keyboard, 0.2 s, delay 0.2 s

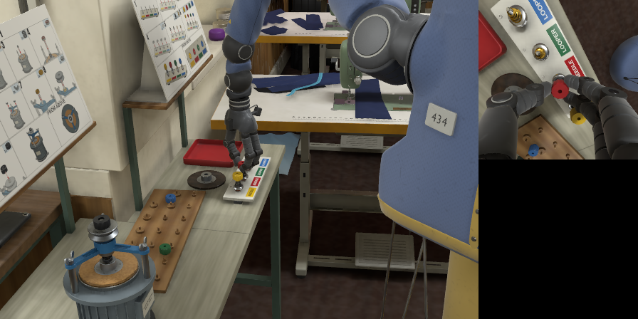R -25 856 1730, 0 100 1, 66 0 -75, 17, tips 0 -21 176, 15 18 178, -15 19 177. Base. Camera 936, -2 44 90, 100 4 0

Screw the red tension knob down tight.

> d1 e21 x15
